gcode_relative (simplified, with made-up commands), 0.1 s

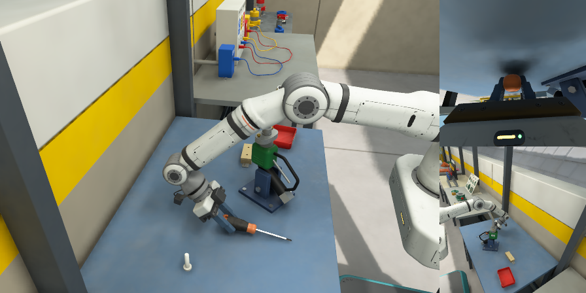R 595 134 26, -68 -1 -74, 1 -100 0, 32. Base. Camera 448 816 744, 22 -81 -55, -97 -26 0

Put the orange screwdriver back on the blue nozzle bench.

G91 G1 X0.1 Y-0.3 Z-0.6 A0.0 B0.0 C0.0 S26.0
